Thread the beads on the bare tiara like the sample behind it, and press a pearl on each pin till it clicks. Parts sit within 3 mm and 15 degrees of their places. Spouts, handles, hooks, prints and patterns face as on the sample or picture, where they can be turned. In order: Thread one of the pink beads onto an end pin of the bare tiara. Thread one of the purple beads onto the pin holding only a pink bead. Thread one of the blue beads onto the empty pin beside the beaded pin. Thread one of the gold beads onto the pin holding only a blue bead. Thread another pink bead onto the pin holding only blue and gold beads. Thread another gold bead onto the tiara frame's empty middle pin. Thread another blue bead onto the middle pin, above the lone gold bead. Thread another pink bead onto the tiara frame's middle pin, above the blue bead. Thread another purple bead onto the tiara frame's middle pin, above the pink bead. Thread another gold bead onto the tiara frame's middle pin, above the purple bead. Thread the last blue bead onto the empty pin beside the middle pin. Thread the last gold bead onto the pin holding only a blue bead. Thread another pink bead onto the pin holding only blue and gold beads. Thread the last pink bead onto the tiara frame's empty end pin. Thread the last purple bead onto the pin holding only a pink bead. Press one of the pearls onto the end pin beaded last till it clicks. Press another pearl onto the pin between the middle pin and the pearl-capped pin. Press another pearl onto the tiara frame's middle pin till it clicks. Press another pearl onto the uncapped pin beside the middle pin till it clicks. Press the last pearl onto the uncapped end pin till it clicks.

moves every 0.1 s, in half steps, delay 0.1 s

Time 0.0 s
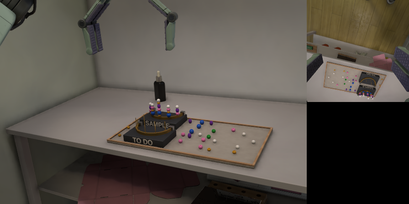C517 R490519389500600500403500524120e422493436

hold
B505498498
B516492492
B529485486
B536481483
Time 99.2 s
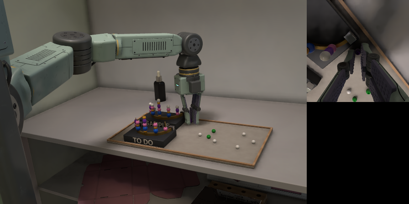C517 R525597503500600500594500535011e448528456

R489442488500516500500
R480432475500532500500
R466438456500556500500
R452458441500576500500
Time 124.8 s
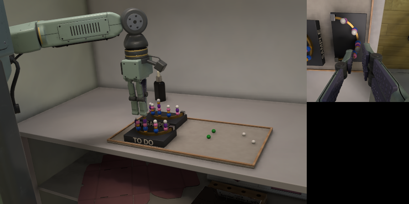C517 R487574475500600500455500411017e400519451

R530492500500504500500
R552498499500506500500
R578500497500510500500
R598500498500512500500
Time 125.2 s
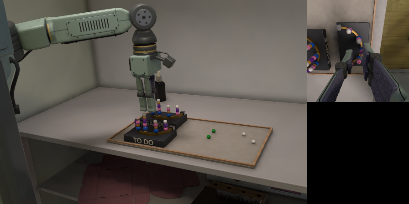C517 R495572475500600500452500412017e406518453

R612500499500512500500
R625502498500514500500
R633502496501516499500
R633508496501516499500
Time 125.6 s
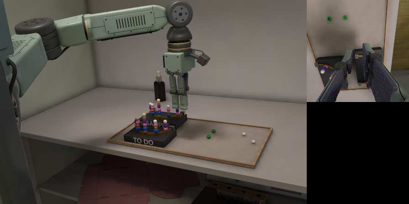C517 R520572474499600499443499418017e429518456

R630528498501516499500
R622552498501514499500
R606570499503512497500
R591576499503512497500
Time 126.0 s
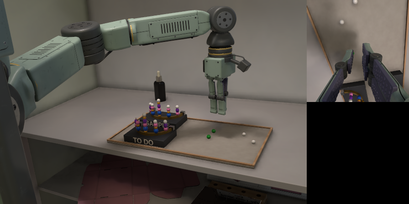C517 R549581473499600499434499425017e462524451

R565566501501508499500
R544550501501506499500
R518524502
R507508502
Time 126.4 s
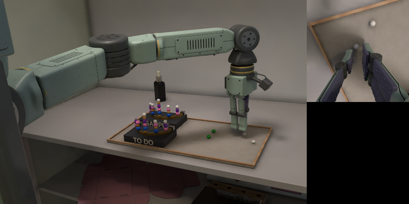C517 R559592473499600499430499428017e473530447

hold
hold
R499502501
R499504501
R499510501
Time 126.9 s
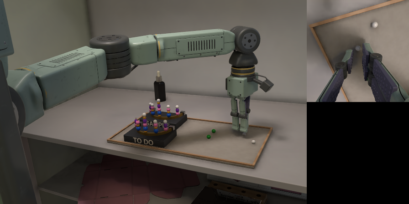C517 R559592474500600500430500428017e473530447

R500514500
R500518500
R500520500
R500516500
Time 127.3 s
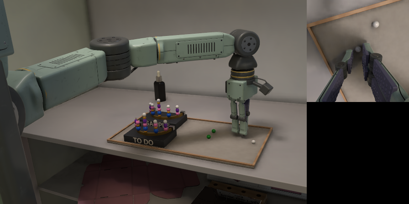C517 R559595474500600500430500428017e473532447

R500508500500500500492
hold
hold
hold
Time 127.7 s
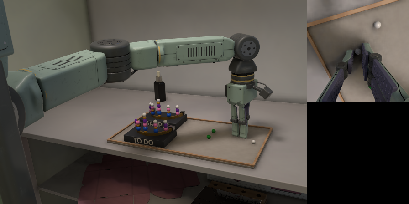C517 R559597474500600500430500428011e473533447

R497496500
R487482501
R472464501500502500500
R449440506500506500500
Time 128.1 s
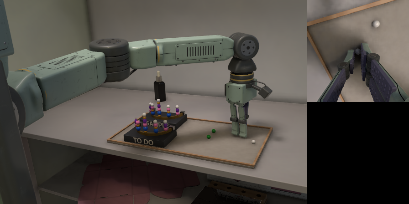C517 R557595474500600500430500428011e469531449

R426422507500508500500
R405414511500508500500
R389418511499510501500
R376442512499510501500
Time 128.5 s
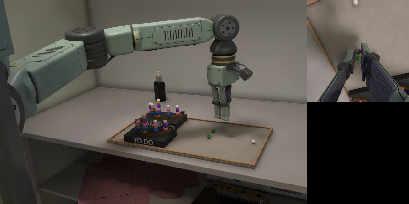C517 R540578475500600501426501432011e449521455

R371468512497512500500e375492516
R365486514499512501500
R368496514499512501500
R372500513499512501500
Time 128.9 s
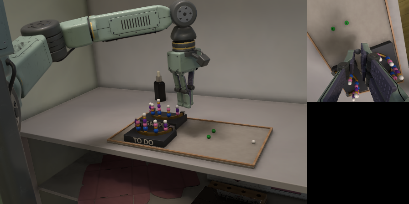C517 R516572478501600501422501438011e429520457

R380500511499510501500
R396500510499508501500
R416504508499508501500
R439516507499506501500
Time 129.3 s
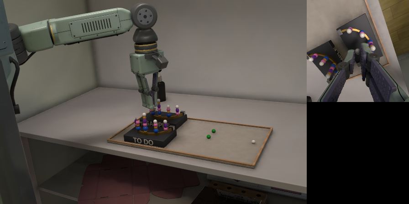C517 R491572480501600501417501444011e405520453

R463528504499504501500
R483534502
R494532503
R499522501
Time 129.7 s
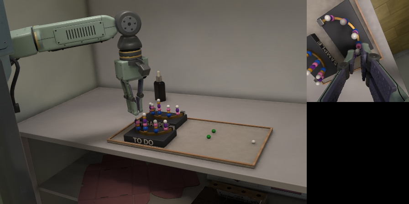C517 R482577481500600500415501447011e397523451

R500514500
R500512500
R501512499
hold
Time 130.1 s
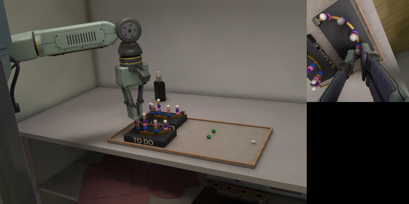C517 R482581481500600500415500447011e397525451

hold
R500502500500500500495
R500504500500500500495
R501508501500500500495
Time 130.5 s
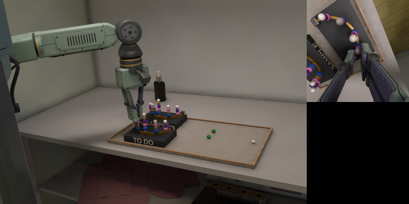C517 R482581481500600500415500447010e397525451

R501512501
R500516500
R500518500
R500518500
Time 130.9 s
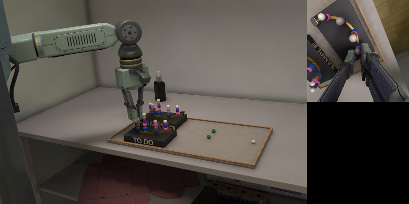C517 R482582481500600500415501447010e397525451

hold
hold
R501512501
R501508501
R501502501
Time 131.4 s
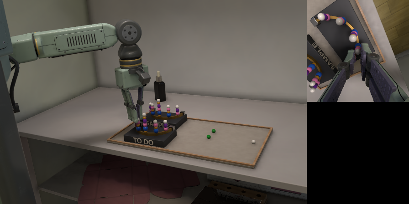C517 R482582481500600500415500447010e397525451

R501500501
R501498501
hold
hold
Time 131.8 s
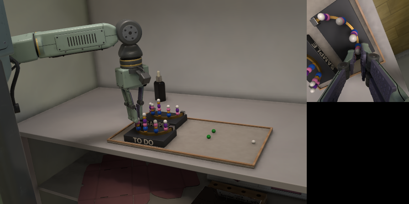C517 R482582481500600500415500447010e397525451

R500500500
R501502499500500500510
R500502500500500500507
hold
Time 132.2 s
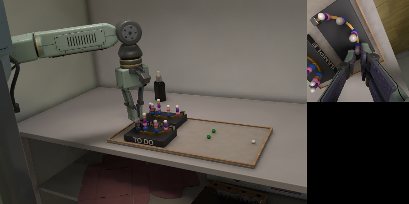C517 R482582481500600500415500447012e397525451

hold
R500498500
R500484500
R501470499
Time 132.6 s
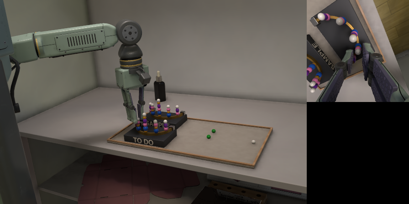C517 R482582481500600500415500447017e397525451

R501458499
R506456497
R524468494500502500500
R544486490500506500500
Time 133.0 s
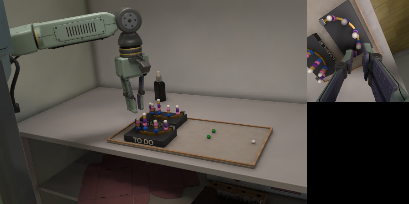C517 R484572480500600500415501447017e399520451

R567498482499510501500
R586500479500512500500
R603500474500512500500
R618500469500514500500
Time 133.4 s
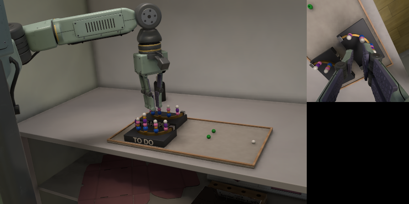C517 R499572477500600500412500453017e409520454

R629500467500516500500
R633500466501518499500
R631502466501516499500
R633506466501516499500
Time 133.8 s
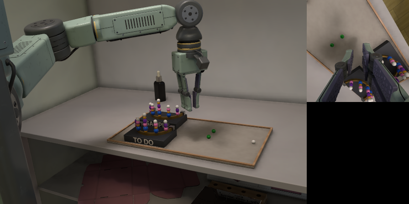C517 R530572469499600499406499465017e441519456

R623526470501516499500
R612550472501516499500
R599570475501514499500
R582578480500510497500
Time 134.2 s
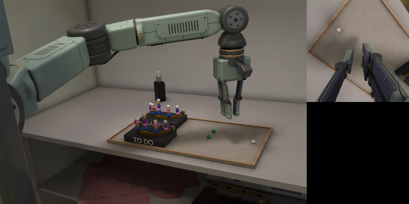C517 R552579463499600500403499475017e461522451

R559568488500508497500
R537550493
R517526498
hold
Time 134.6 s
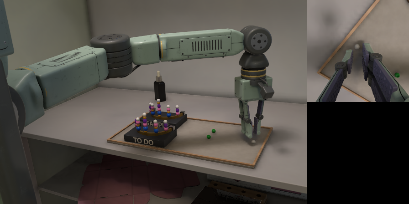C517 R563592460499600499402499480017e474530446

R499502501501500499500
hold
hold
hold
R499504499
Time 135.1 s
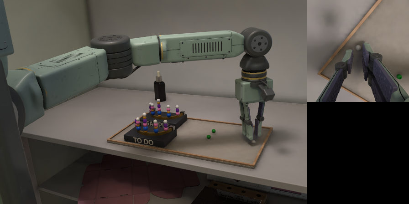C517 R563592461500600500402500480017e474530446

R499510499
R500514500
R500518500
R500518500
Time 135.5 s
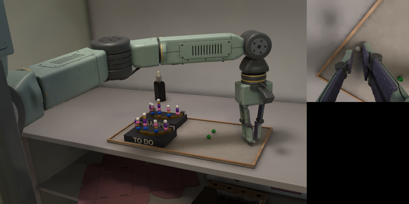C517 R563594460500600500402500480017e474531446

R500514500
R500508500500500500492
hold
hold
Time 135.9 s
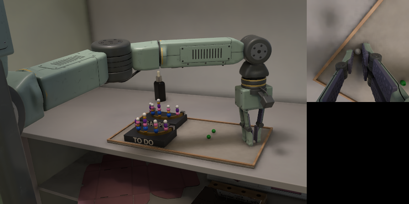C517 R563597460500600500402500480013e474533446

hold
R499498501
R488482505500502500497
R474462510
R454436517500504500500
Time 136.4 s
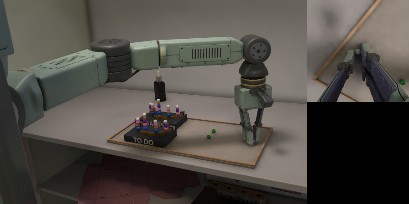C517 R561595461500600500402500480011e471531448

R432418523500506500500
R412414531500508500500
R398420536499508501500e404468528
R385444539499510501500
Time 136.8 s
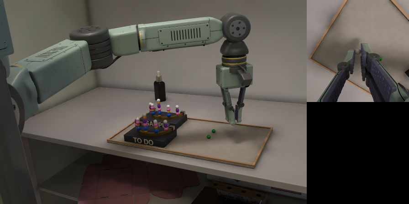C517 R549580466501600501401501484011e459524452

R375468543499510501500
R370488544499510501500
R367498547499512501500
R369502545499512501500
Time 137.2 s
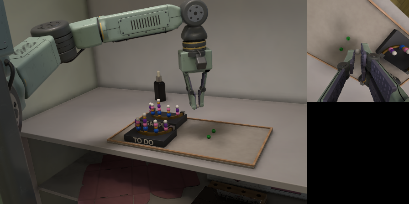C517 R519572475501600501400501492011e428521457

R377502543499510501500
R385502539499510501500
R396506534499510501500
R413520529500508503500
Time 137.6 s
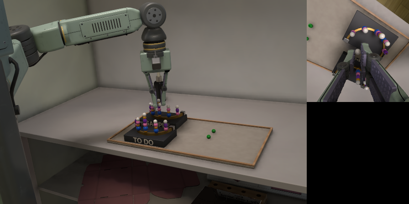C517 R494572484501600500400501500011e407522454

R434536525
R460542515499502501500
R477538507499502501500
R490524504
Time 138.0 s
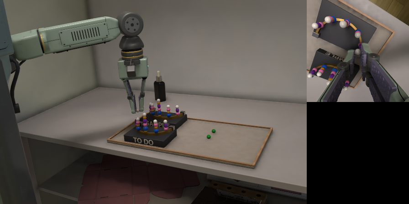C517 R482578488500600500400500503011e400525452

R499514501
R500510500
R500510500
R500508500
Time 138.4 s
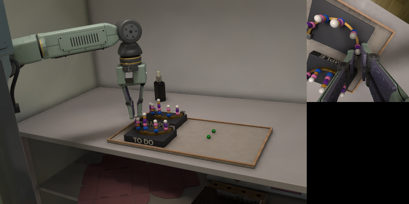C517 R481583489500600500400500504011e399527452

hold
hold
R500502500500500500495
R501504501
R501508501
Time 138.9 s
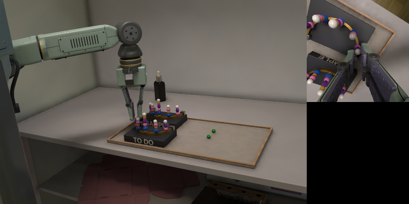C517 R481583489500600500400500504011e399528452

R500512500
R500516500
R500518500
R500518500
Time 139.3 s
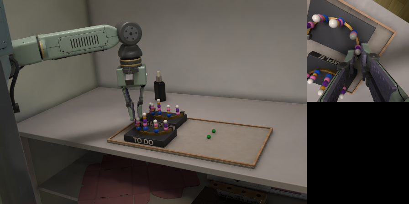C517 R481583489500600500400500504010e399528452

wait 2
R500512500
R500508500
R500502500
R500500500
